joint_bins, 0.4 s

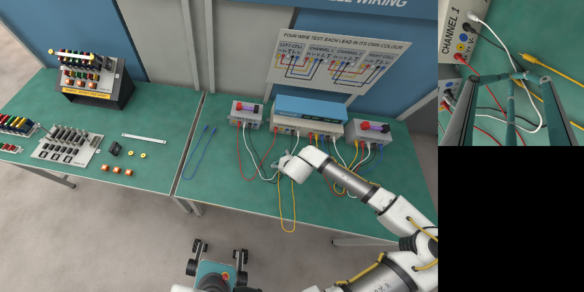R joints 131 52 -123 109 -106 59 64, 673 -224 21, 53 -2 -85, -85 3 -53, 8, tips 0 -10 200, 9 5 200, -8 5 200. Torso joints 189. Base. Camera 232 5 888, 47 10 -88, 20 -98 -1

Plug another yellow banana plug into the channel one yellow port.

124 127 130 121 143 109 82 12 128 128 128 128 128 128 128 128 128 128 128 128 128
